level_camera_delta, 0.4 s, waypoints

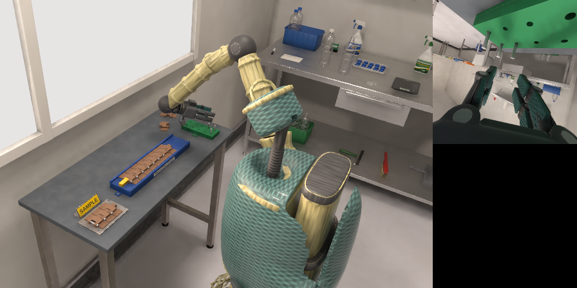R 46 994 1773, 88 35 33, -35 0 94, 44. Base. Camera 1100, 5 55 83, 100 -9 0

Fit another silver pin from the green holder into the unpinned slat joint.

R499531500501499500474 B500500500
